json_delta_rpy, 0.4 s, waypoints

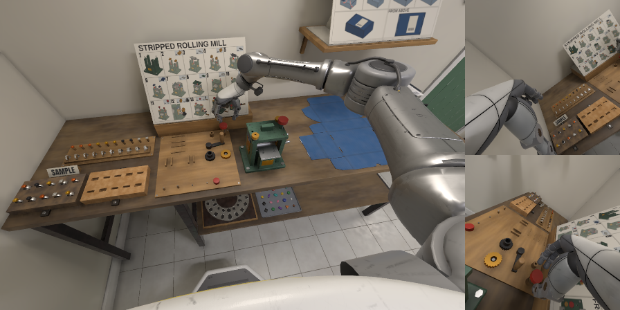R 713 -81 107, -1 0 -100, 10 99 0, 39, tips 14 23 134, 26 78 135, 7 78 136, -11 44 71. L 435 517 445, 0 0 -100, -100 0 0, 104, tips 9 10 133, 25 -112 135, 6 -113 135, -11 -113 131. Base. Head -9 51. Camera 130 -10 599, 61 -10 -78, -16 -99 0

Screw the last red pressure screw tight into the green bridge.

{"right": {"position": {"x": 13.6, "y": 16.8, "z": -24.4}, "rotation": {"roll": -0.2, "pitch": -0.5, "yaw": 6.4}, "thumb": {"thumb_x": 0.1, "thumb_y": -0.5, "thumb_z": -0.1}, "index": {"index_x": 0.0, "index_y": 0.5, "index_z": 0.0}, "middle": {"middle_x": 0.0, "middle_y": -0.1, "middle_z": 0.0}, "ring": {"ring_x": 0.0, "ring_y": 0.2, "ring_z": -0.3}}, "left": {"position": {"x": -0.4, "y": -0.2, "z": 0.3}}, "base": {"forward": -0.1, "left": 0.2, "turn_left": 0.0}}
